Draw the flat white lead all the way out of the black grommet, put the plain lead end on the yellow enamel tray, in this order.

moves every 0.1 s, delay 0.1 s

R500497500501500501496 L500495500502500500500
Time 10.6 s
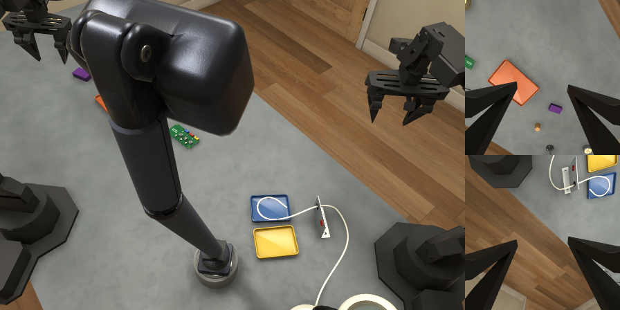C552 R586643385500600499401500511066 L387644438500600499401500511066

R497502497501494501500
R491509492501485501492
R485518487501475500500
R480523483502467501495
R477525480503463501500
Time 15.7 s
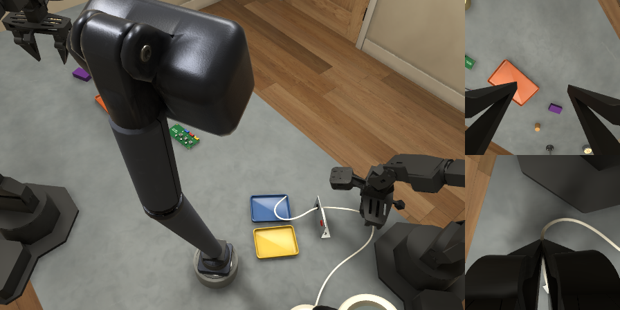C552 R583699357500600501467501406000 L387645438500600499401500511066

R496489502501497501540
R490480504501494501540
R477471508501488501540
R464468513502484502539
R453475515502480502500
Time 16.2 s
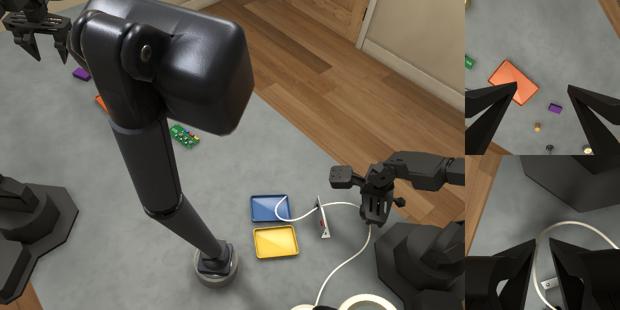C552 R582696357501600500472500404022 L387645438500600499401500511066

R448487515501478501500
R452502512500479500500
R460514510500482500500
R471520508501486501500
R480521506501489501500
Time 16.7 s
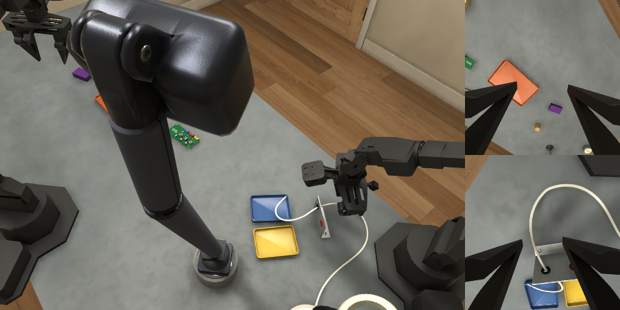C552 R566693361501600500498500400052 L387645438500600499401500511066

R487515505
hold
R494502503
hold
R496498503501499501462
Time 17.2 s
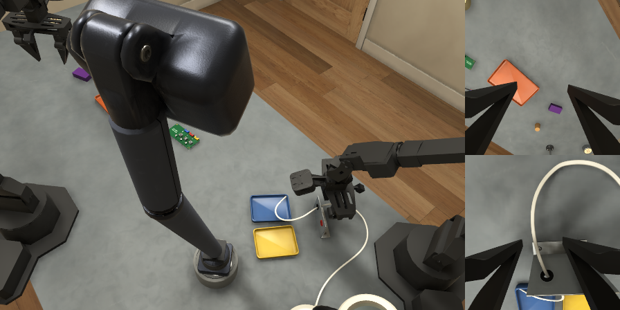C552 R562699362501600500507500400052 L387645438500600499401500511066

R495498505
R495498508501499501460
R495497508501499502462
hold
R495497506
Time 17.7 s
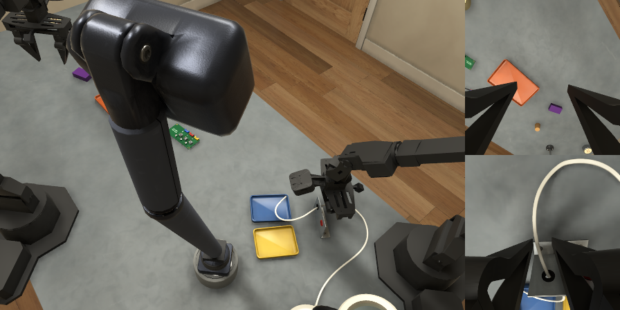C552 R562699363501600500508500400020 L387645438500600499401500511066

hold
hold
hold
hold
R497497504501501501500
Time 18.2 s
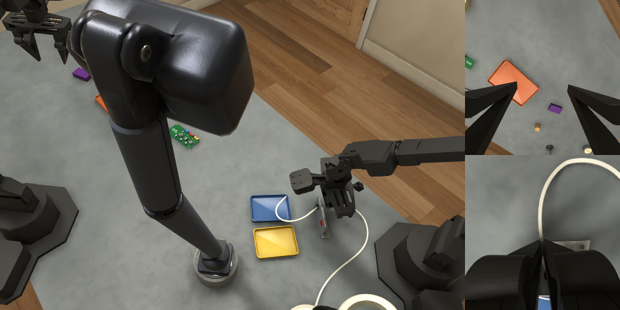C552 R562699363501600500508500400000 L387645438500600499401500511066

R506497506
R517498508501502501500
R533498508501503501500
R546498507502505502500
R552497508502506502500
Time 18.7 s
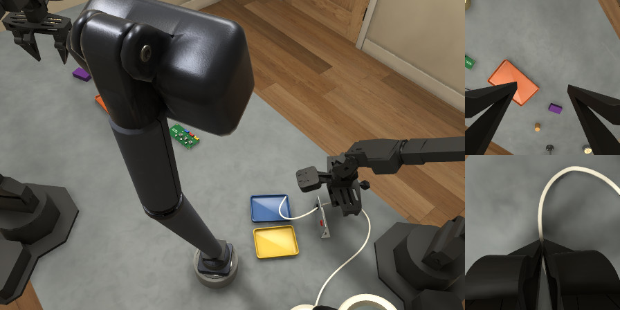C552 R568700365501600499507499400000 L387645438500600499401500511066

R555496510502506502500
R555496511502506502500
R553495510502506501500 L500494500
R544496507
R534496504501505501500
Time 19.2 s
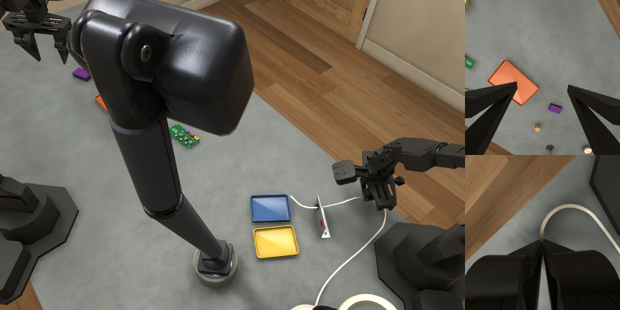C552 R588699369500600501501501400000 L387645438500600499401500511066

R522497502
hold
hold
hold
hold
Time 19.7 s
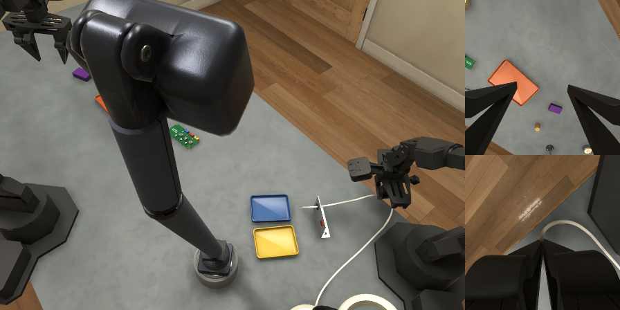C552 R595699369500600500497500400000 L387645438500600499401500511066

hold
hold
hold
hold
hold
